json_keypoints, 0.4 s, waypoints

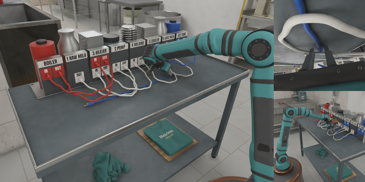R 757 183 28, 35 -62 -71, 87 49 0, 28. Camera -306 638 568, 84 -20 -51, -23 -97 2
{"arm": {"points": [715.5, 257.1, 112.9, 736.3, 171.2, 28.3, 778.0, 194.8, 28.1]}}

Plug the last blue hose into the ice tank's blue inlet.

{"arm": {"points": [729.6, 230.4, 100.1, 750.4, 144.5, 15.3, 792.1, 168.2, 15.2]}}
